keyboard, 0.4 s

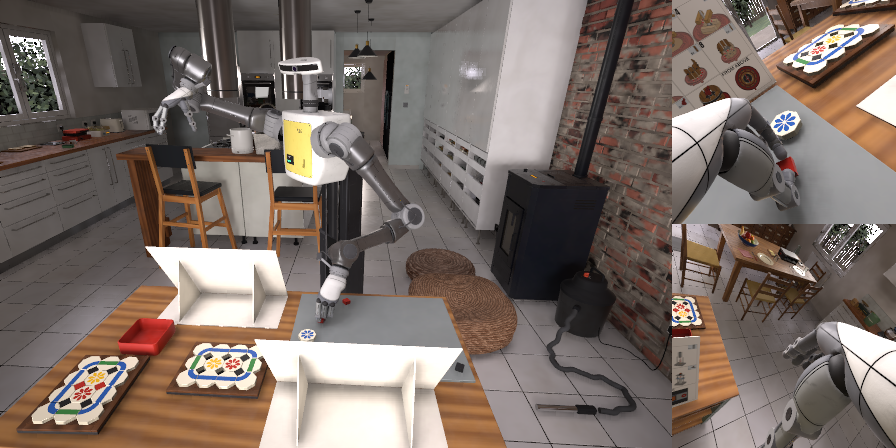R -572 165 1334, 0 100 0, -80 0 -60, 104, tips 9 -10 133, 25 112 135, 7 113 135, -11 113 131. L -44 727 988, -18 98 2, 27 3 96, 5, tips 17 -35 123, 18 -66 124, 7 -47 69, -11 -45 61. Base. Camera 1609, 0 37 93, 100 -1 0

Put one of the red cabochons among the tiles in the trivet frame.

L> a44 r27 s50 e5 j1 x5 middle 0 -1 -1
